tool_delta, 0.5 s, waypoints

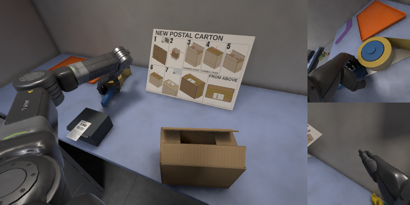R 546 193 143, 21 82 53, 30 -57 76, 30, tips 55 104 74, 26 144 96, 4 153 102, -17 142 101, -40 124 84. L -251 481 595, 0 100 0, 98 0 -19, 50, tips 15 -15 124, 21 -80 125, 4 -79 125, -13 -80 122, -27 -82 109. Base. Head 37 39. Camera 1306, -5 70 71, 100 7 0

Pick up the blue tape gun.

R500500500500500500501t500500500i500500500r499502497l500500501 L500500499500500500486t500493500i500508500m500509500r500509500l500509500 B500500500 E500500
